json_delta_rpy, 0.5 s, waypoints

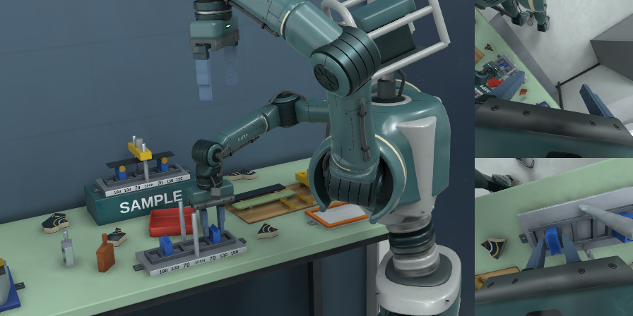R 472 -45 958, 1 -2 -100, 69 72 -1, 32. L 276 311 1421, 0 0 -100, 0 100 0, 110. Base. Camera -195 1411 1688, 36 -88 -32, -93 -36 -6

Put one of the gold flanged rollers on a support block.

{"right": {"position": {"x": -8.2, "y": -21.5, "z": 56.6}, "grip": 0.25}, "left": {"position": {"x": -0.1, "y": 0.0, "z": 0.0}}, "base": {"forward": -0.3, "left": 0.0, "turn_left": 0.0}}
